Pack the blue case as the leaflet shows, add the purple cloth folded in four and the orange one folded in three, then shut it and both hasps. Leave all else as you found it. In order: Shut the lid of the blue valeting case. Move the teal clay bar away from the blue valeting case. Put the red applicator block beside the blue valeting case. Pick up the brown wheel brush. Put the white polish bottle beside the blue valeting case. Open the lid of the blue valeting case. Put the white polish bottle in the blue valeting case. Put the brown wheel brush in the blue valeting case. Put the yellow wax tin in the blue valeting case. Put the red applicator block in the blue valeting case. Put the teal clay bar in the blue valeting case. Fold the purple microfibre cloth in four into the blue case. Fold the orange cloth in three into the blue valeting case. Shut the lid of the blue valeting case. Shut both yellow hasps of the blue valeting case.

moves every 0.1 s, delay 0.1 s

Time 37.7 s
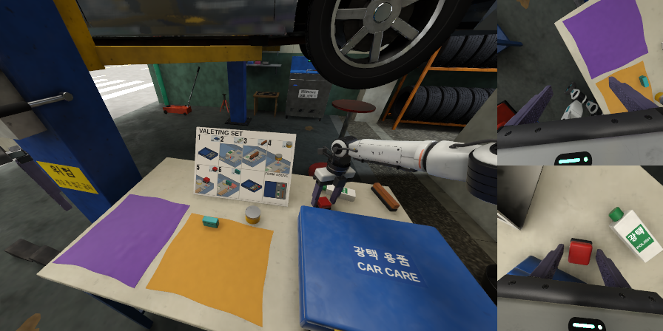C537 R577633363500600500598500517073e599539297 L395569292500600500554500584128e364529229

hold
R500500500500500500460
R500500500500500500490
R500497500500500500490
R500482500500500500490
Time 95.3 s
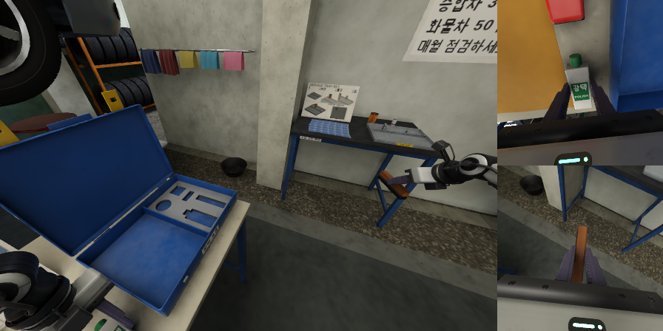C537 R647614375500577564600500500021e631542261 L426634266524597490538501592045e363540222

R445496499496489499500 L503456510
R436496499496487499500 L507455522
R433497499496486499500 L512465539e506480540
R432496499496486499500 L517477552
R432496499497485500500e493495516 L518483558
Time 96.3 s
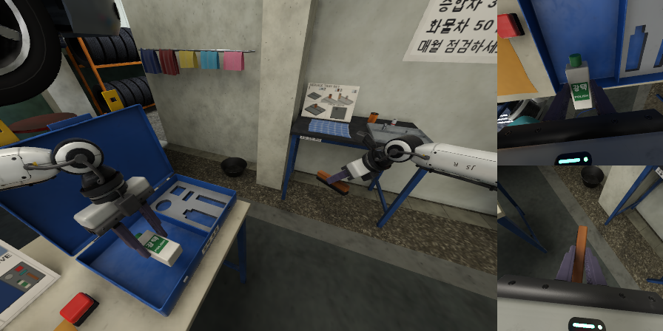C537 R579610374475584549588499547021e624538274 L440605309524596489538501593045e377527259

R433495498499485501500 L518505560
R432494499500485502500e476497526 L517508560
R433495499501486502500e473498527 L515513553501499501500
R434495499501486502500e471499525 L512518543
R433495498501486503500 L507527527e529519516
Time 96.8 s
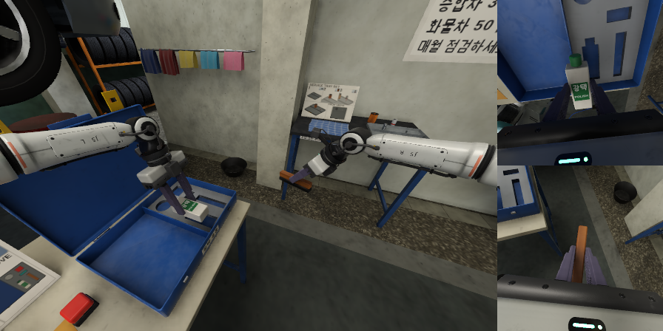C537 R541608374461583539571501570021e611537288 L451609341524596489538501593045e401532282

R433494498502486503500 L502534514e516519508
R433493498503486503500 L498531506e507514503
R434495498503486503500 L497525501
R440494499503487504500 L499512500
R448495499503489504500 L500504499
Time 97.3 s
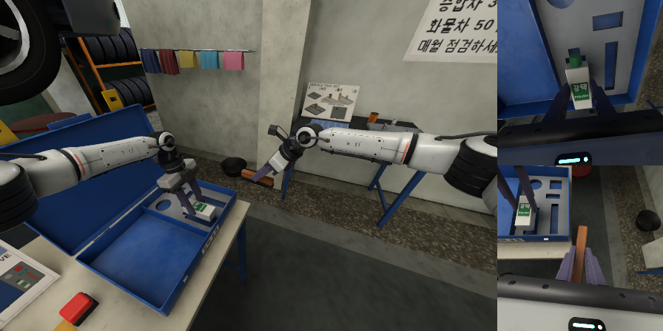C537 R503604373447580529549501587021e591538301 L453623349524597490537501593045e412541287

R461496499502492503500
R473497499502495502500
R486498500
hold
hold
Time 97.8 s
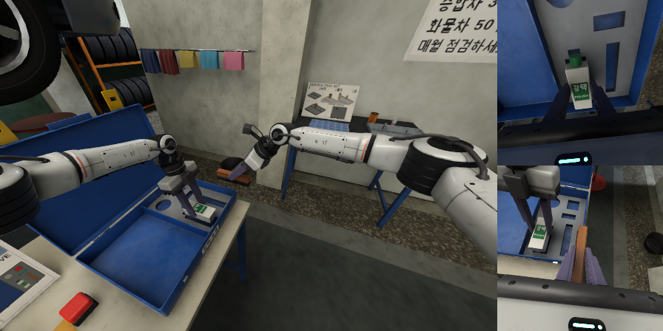C537 R484602373440577524537500593021e579542306 L453624349524597490537501593045e412541287

hold
L498503499
L497507498
L498511499
L499512500
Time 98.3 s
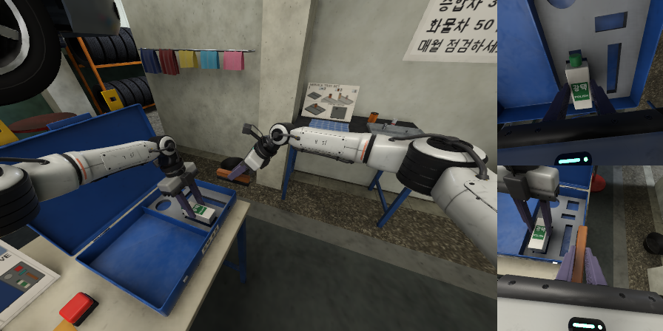C537 R484602373440576524537500593021e579542306 L452626348524597490537501593045e411542287

L500513500
L500512500
L500507500
hold
hold
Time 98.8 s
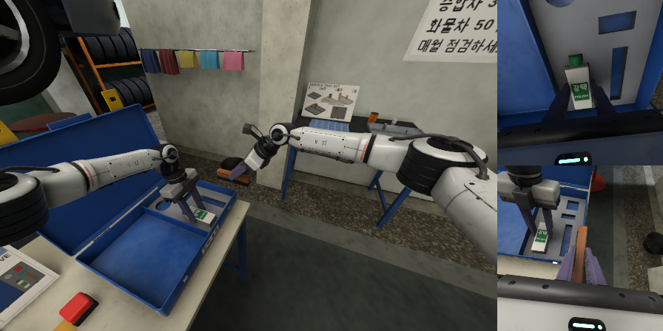C537 R484602373440576524537500593021e579542306 L452632348524597490537501593045e412546287

L500500500500500500512
hold
hold
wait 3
R497500499 L500497500
R485503498 L500484500
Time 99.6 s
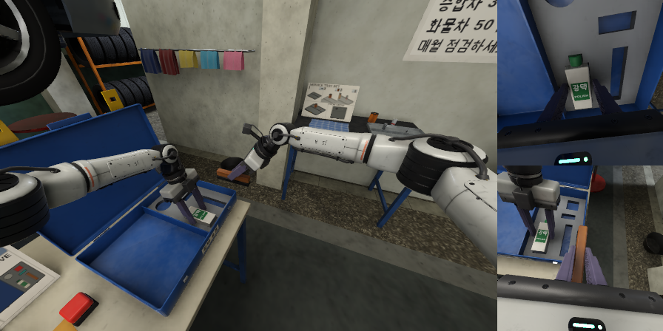C537 R484602373440576524537500593021e579542306 L452632348524597490537501593057e412546287

R471506496 L500469499
R460508493 L498459495502502501500
R455510493500500500500 L496456488503507503500
R461516494 L493459477505514507500
R472522496 L491466469507519510500
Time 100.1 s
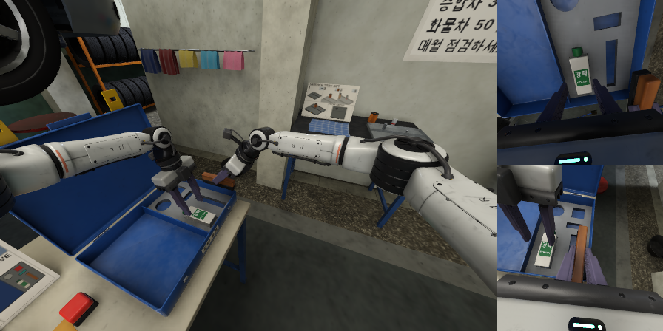C537 R467606370440577524537500593021e565543308 L451615346521597492542499591057e406535284

R484527498 L490474467506519510500
R493529499 L491480471504517509500
R499526500 L493486479503514507500e492482490
R500520500 L495490485502510505500
R500510501 L498495492500505503500
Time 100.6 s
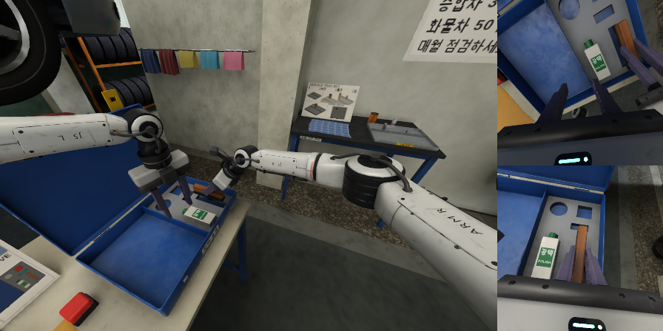C537 R459621369440577524537500593021e556552307 L447601331503600500569498573057e395521276

R500503500 L499499498
L500500500
hold
hold
hold
R501505501
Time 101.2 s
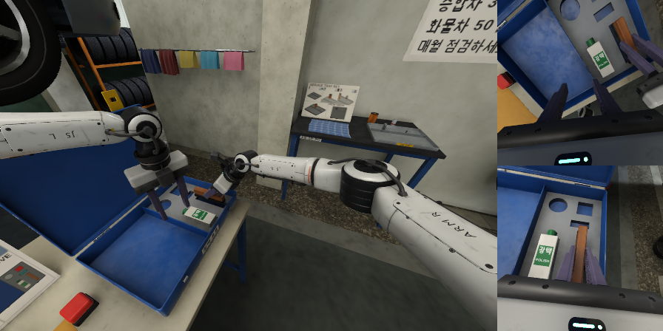C537 R458624369440577524537500593021e555553307 L446600329500600500572500569057e395520275

R501511502
R500513501
R500512500
R500510500
R500510500
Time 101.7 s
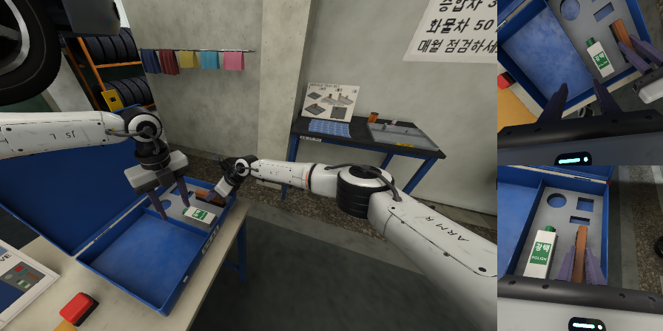C537 R459629369440577524537500593021e554557306 L446600329500600500572500569057e395520275

R500506500
hold
hold
R500500500500500500512
hold
hold
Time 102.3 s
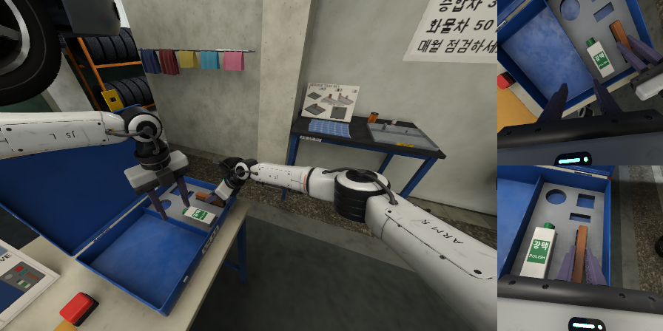C537 R459631369440577524537500593021e553558305 L446600329500600500572500569057e395520275

hold
R500497500 L498500498
R500482500 L487500489500499500500
R500466498500500499540 L475500478500498500500
R498459486499497496540 L464500468500497500500
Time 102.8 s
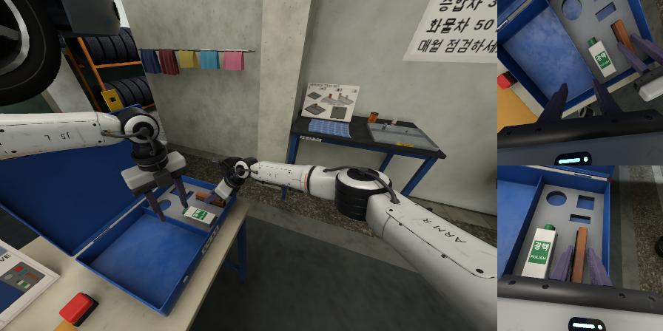C537 R459628369440576524537500593033e554556306 L443600326500600500572500570057e392519273

R496463472498494493528 L459500464500496500500
R495478462497492490500 L462500466500496500500
R494494456497490489500e491477501 L468500471
R495500462497491490500e489485500 L475500478499498500500
R497501474497494493500e491493500 L482500485
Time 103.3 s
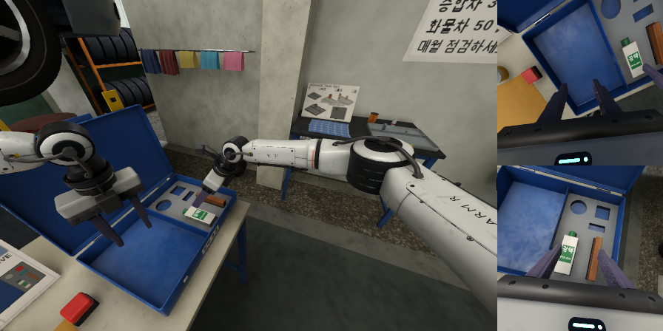C537 R456613354449585515526499597082e555541308 L424601309500600501567499574057e374522253

R498501486498497497500e495499500 L491500492
Re498499500 L498500498
hold
hold
hold
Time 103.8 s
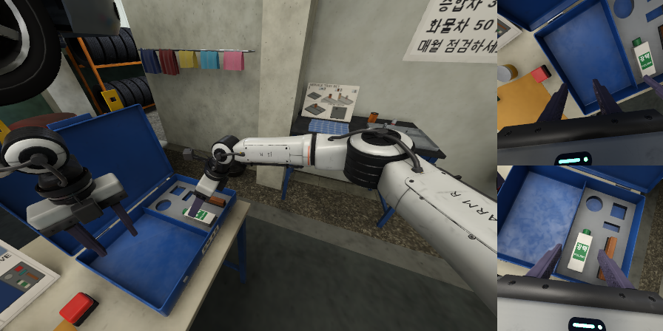C537 R455613346454588510520500598082e553539308 L419600305500600500566500575057e371523247

hold
B500500502
B500500509
B500500520
R499500499500499500500 B500500531
L499500499 B500500540
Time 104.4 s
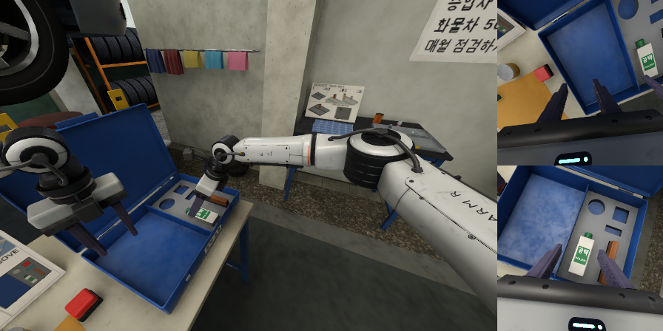C537 R455613346454588510520500598082e553539308 L419600305500600500566500575057e371523247

R499500500 L499500499500499500500 B500500548
B500500556
B500500563
R499500499 B500500568
L499500500 B500500573
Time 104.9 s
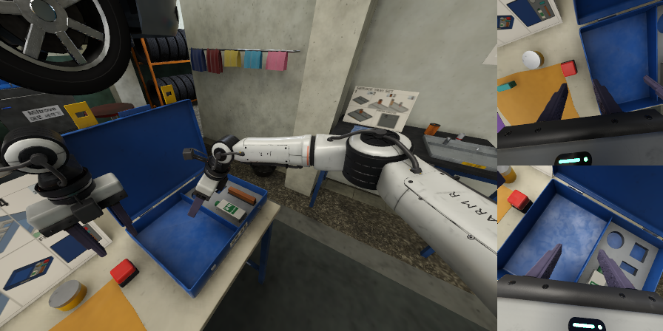C537 R455613346454588509520500598082e552539308 L419600305500600500566500575057e371523247

B500500576
B500500577
B500500576
B500500575
B500500573
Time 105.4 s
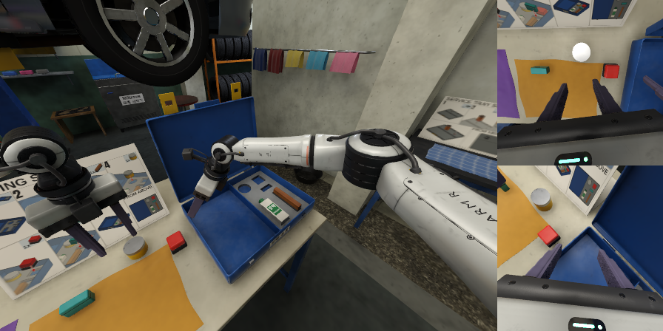C537 R455613346454588509519500598082e552539308 L418600305500600500566500575057e371523247

B500500569
B500500563
B500500556
L501500500 B500500548
B500500540
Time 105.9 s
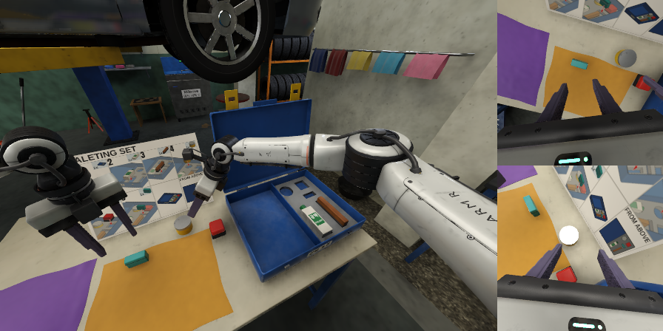C537 R455613346454588509520500598082e552539308 L418600305500600500566500575057e371523247

R501500501 B500500530
B500500520
L501500501 B500500510
R501500500
hold
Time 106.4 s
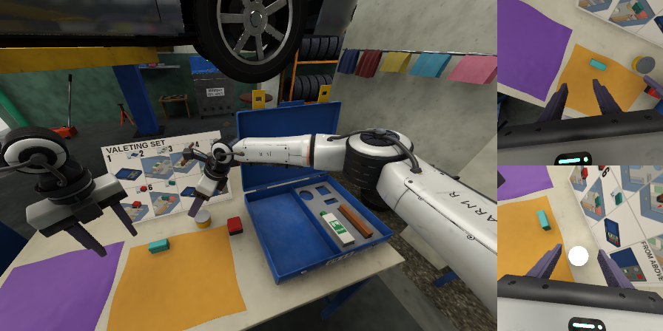C537 R455613346454588509520500598082e552539308 L419600305500600500566500575057e371523247

R501500500
L500500500
hold
hold
R500516500
R501532501500501500500
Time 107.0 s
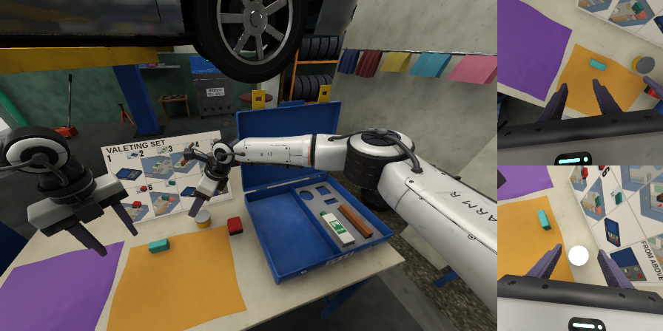C537 R455613346454588509520500598082e553539308 L419600305500600500566500575057e371523247

R501536501
R500531501500501500500
R500527500
R500521500
R500511500
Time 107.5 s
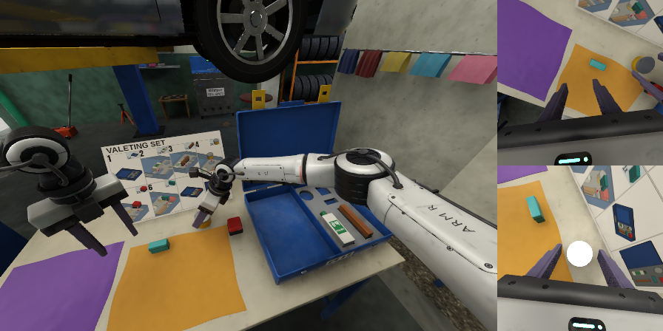C537 R456630347454588510521500598082e550549307 L419600305500600500566500575057e371523247

R500503500
hold
hold
R500500500500500500460
R500500500500500500460
R500500500500500500460
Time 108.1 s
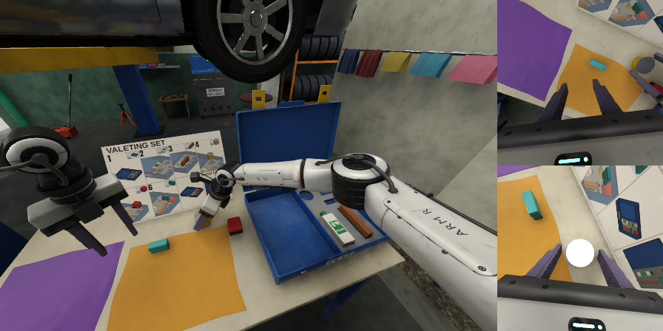C537 R456633347454588510521500598082e550550307 L419600305500600500566500575057e371523247

R500500500500500500460
R500500500500500500460
R500500500500500500490
R500497500500500500490
R500483500500500500490
R502466501
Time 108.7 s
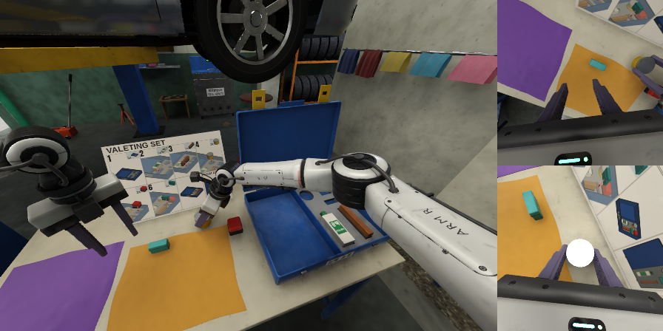C537 R456632346454588510521500598057e550550307 L419600305500600500566500575057e371523247

R510456502
R522457505500501500500
R538467509499502500500
R551478512499503500500
R557485513500503500500
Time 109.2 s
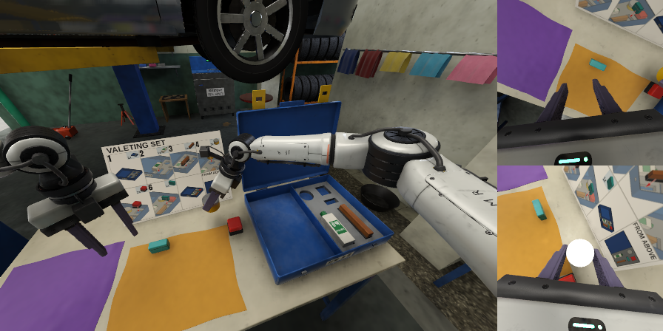C537 R469612350454588511523500597057e562538308 L419600305500600500566500575057e371523247

R559488513500503499500e547491491
R559490514499503499500e544492488
R559492515499504500500e540495487
R558495516500505500500
R558497517500506499500
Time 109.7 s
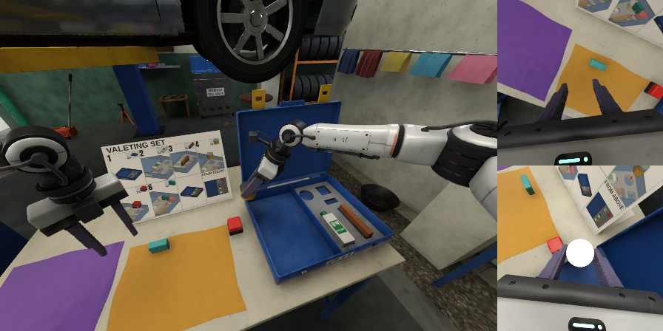C537 R502605357455588514530500595057e588534303 L419600305500600500566500575057e371523247

R558499518500506499500
R559502520500506500500
R559504520500507500500
R558503520500508500500
R557503520500508500500
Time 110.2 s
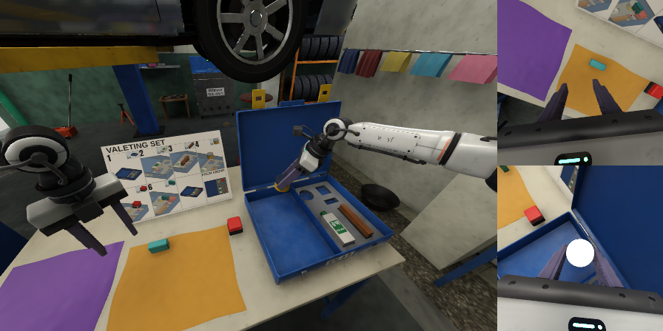C537 R534606368457588520542500591057e604536294 L419600305500600500566500575057e371523247

R556505520500507500500e512502490
R550509518500506500500
R541515514500505499500
R525525509501504499500
R511530505501502500500
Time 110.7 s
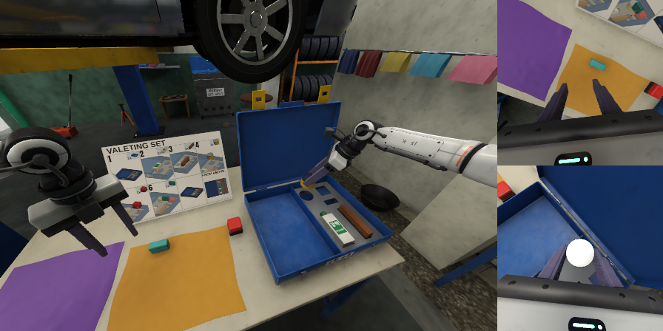C537 R561612377460588524552500585057e610540290 L419600305500600500566500575057e371523247

R504529501
R501522500
R499512500
hold
hold
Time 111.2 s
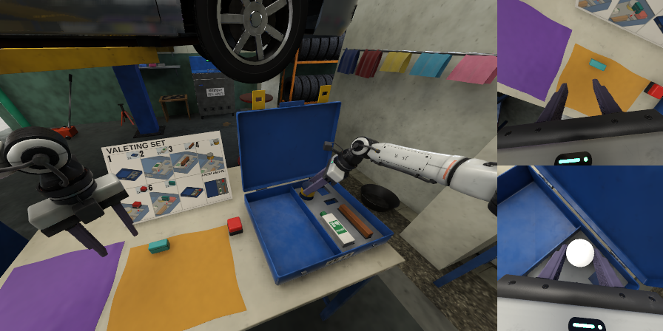C537 R563624377460588525553500585057e609546290 L419600305500600500566500575057e371523247

hold
hold
R500505500
R499511499
R499513499
R500511499
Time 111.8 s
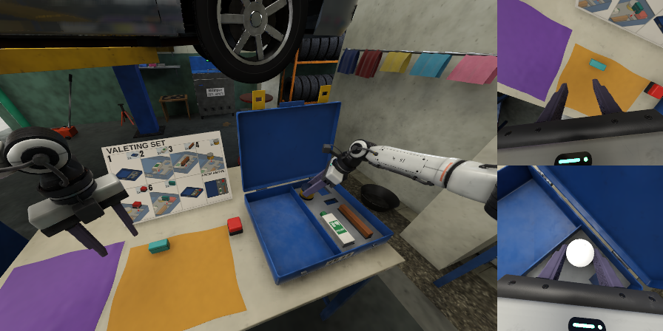C537 R563628377460588525553500585057e608547290 L419600305500600500566500575057e371523247

R500510500
R500510500
R500506500
hold
hold
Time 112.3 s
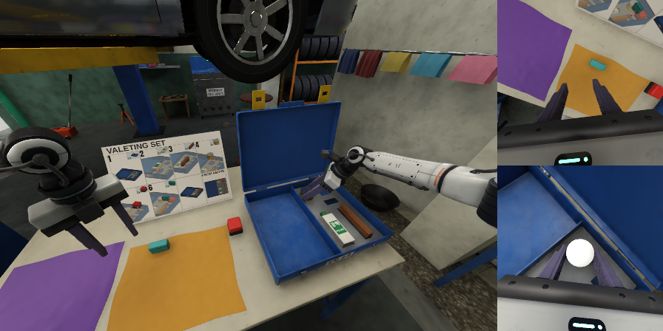C537 R563632377460588525553500585057e607550291 L419600305500600500566500575057e371523247

R500500500500500500512
hold
hold
hold
R500497500
R500483500
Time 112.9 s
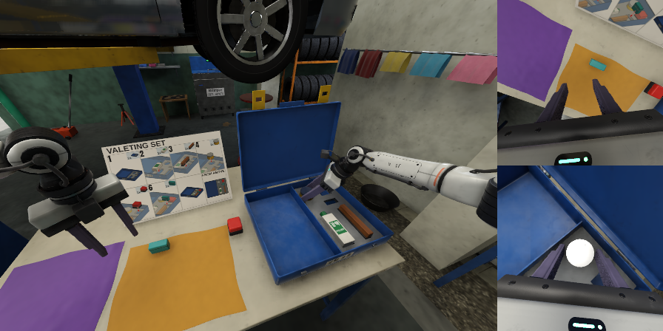C537 R563632377460588525553500585069e607550291 L419600305500600500566500575057e371523247

R499467499500499500505
R490460494500497498500
R478462489500494497500
R464476482500489495500e496482505
R452491475499485494500e488486509
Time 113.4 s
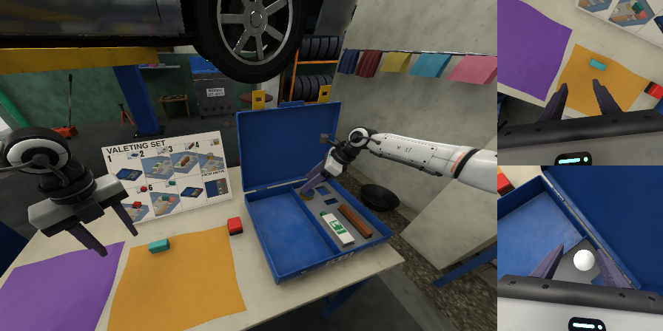C537 R556614374461589523547498588074e610542290 L419600305500600500566500575057e371523247

R446499473499483494500
R446501472499483494500
R445500472499483494500
R445499473499482495500
R446500473499482496500
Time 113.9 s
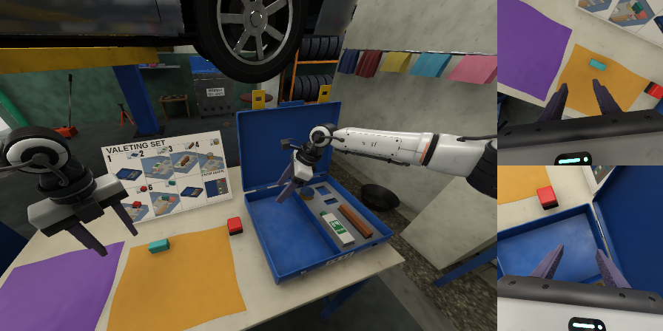C537 R526613359467594510515495599074e600537297 L419600305500600500566500575057e371523247

R446500472498483496500e463494516
R446500472498483496500
R448500474498483497500
R453501476498484498500
R461503480499487499500
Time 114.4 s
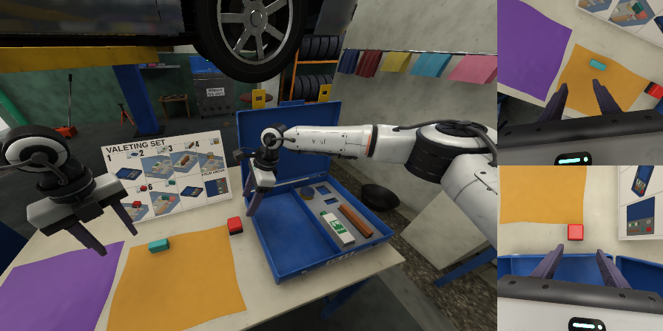C537 R496613344474596496482499598074e578535306 L419600305500600500566500575057e371523247

R475510488499492499500
R489515494499496500500
R496511498
hold
hold
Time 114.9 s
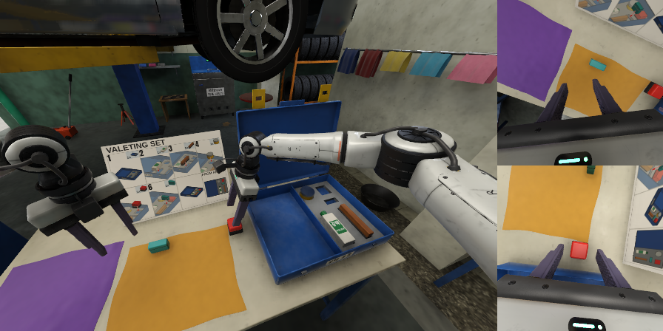C537 R486618339475597492471500596074e567538308 L419600305500600500566500575057e371523247

hold
R501512500
R500524501
R500527501
R500523500
R500519500
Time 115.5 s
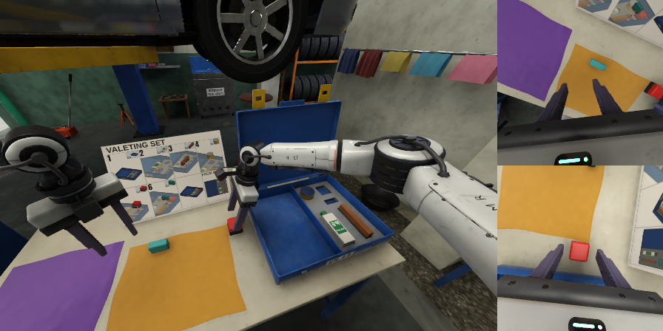C537 R486626339475596492471500596074e566542308 L419600305500600500566500575057e371523247

R500516500
R500509501
hold
R500500500
hold
R500500500500500500460
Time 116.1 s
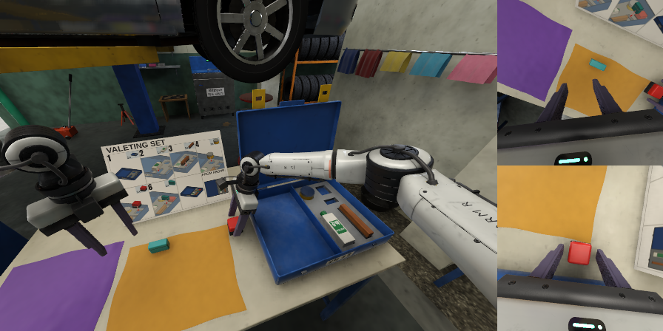C537 R486633339475596492471500596074e565546308 L419600305500600500566500575057e371523247

R500500500500500500460
R500500500500500500460
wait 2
R500500500500500500460
R500500500500500500490
R500500500500500500490
R500497500500500500490
R500481500
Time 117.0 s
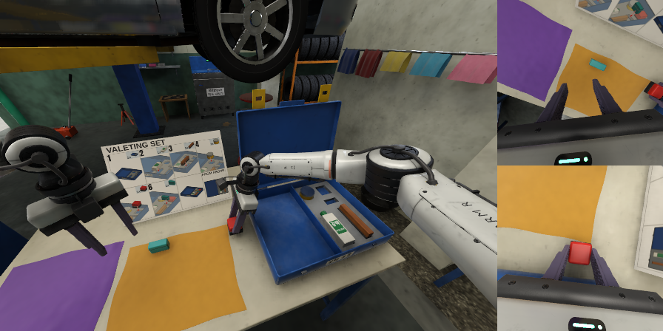C537 R486633339475596492471500596047e565546308 L419600305500600500566500575057e371523247

R502463501500501499500e506476501 Le500500501
R511454505500505499500
R523454510500510498500
R539463518499517497500
R550473523499523497500
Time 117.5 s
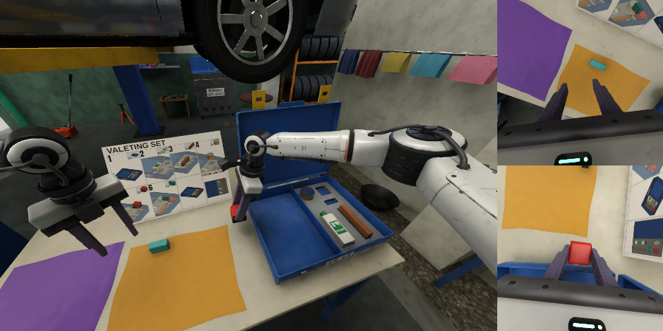C537 R492615342476597495479500598047e571535307 L419600305500600500566500575057e371524247

R557482526499526497500
R559489528499527497500
R560495528500527497500e527491489
R560500528501527497500
R560502528501528499500
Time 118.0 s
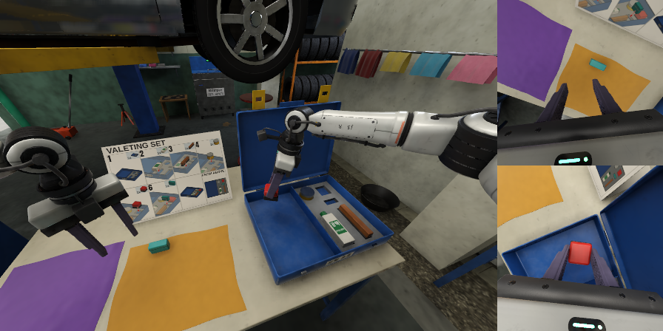C537 R523605356481598504528501596047e589528301 L419600305500600500566500575057e371524247

R560504528501528499500
R560504529502527500500
R560503529503527500500
R560503528503528501500
R559504528503527501500
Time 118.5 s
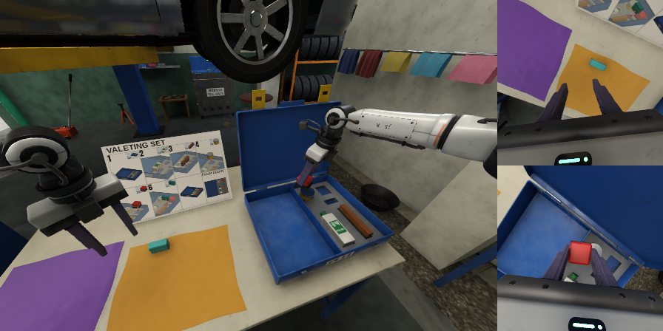C537 R557607371487598516573499568047e601530296 L419600305500600500566500575057e371524247

R554507526503524502500
R546512522503521502500e501507501
R530522514502514501500
R514531507501507500500
R505532503
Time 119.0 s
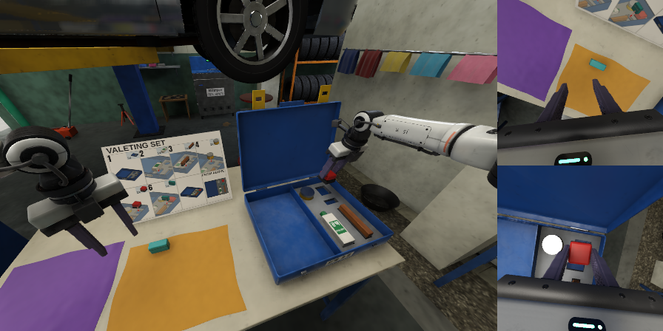C537 R584613384492597524595500532047e603535295 L419600305500600500566500575057e371524247

R501525501
R499513500
hold
hold
hold
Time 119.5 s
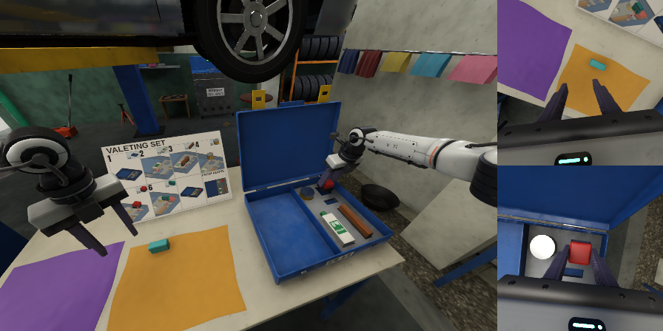C537 R585624384492597525595500530047e602540296 L419600305500600500566500575057e371524247

hold
R500506501
R501511502
R500513501
R500512500
R500511500
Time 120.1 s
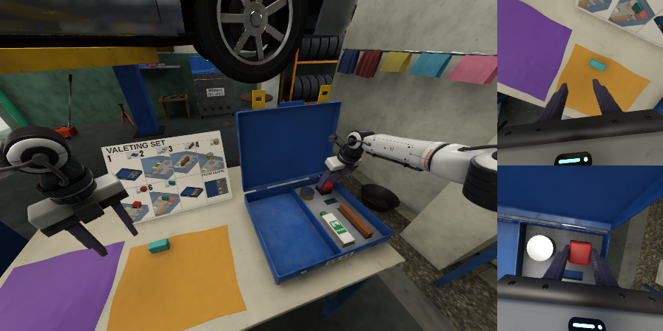C537 R585628385492597524595500530047e600542296 L419600305500600500566500575057e371524247

R500510500
R501506500
hold
hold
hold
